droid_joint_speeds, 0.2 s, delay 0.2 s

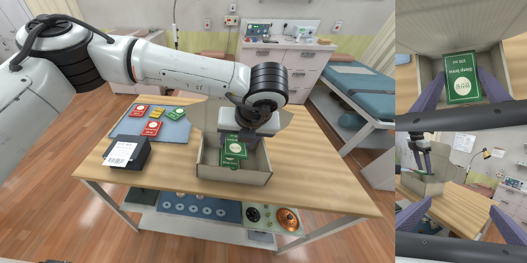R joints -41 23 71 107 -48 83 -82, 274 -465 950, 83 56 -7, 56 -82 13, 128. L joints 106 5 -99 95 -100 83 94, 488 -43 925, 41 2 -91, 5 -100 0, 72. Torso joints 293. Base. Head 11 43. Camera 151 15 1268, 72 14 -68, 19 -98 0

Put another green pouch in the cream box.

[0.00, 0.00, 0.00, 0.00, 0.00, 0.00, 0.00, 0.00, -0.22, -0.02, -0.19, 0.00, -0.24, -0.17, 0.10, 0.46, 0.000, 0.000, 0.000, 0.00, 0.00, 0.00]
